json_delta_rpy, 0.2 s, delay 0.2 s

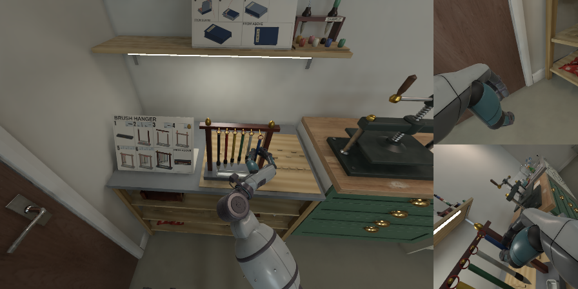R 579 -181 1054, 100 -3 -4, -3 -100 1, 7, tips 22 43 152, 30 71 154, 6 71 154. L 215 324 365, 25 1 -97, -25 -97 -7, 40, tips 21 -27 153, 30 -88 154, 6 -88 155. Base. Camera 130 -2 1537, 72 -2 -70, -3 -100 0

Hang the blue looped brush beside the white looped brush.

{"right": {"position": {"x": 9.8, "y": -0.9, "z": -3.1}, "grip": 0.00}}
